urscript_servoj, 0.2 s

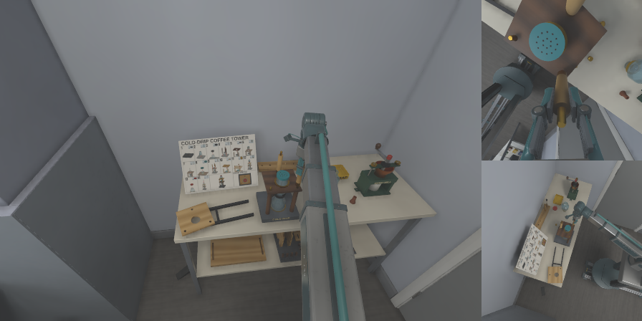R joints 15 101 102 103 0 -101 -55, 680 -172 309, 0 0 -100, 64 -77 0, 21. Torso joints 701. Camera 40 160 921, 76 -9 -64, -11 -99 0
servoj([0.2668, 1.7610, 0.102, 0.103, 0.0013, -1.7621, -0.9631])
rq_move(200)
set_torso([0.701])

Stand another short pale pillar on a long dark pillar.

servoj([0.2667, 1.7521, 0.101, 0.103, 0.0014, -1.7529, -0.9630])
rq_move(226)
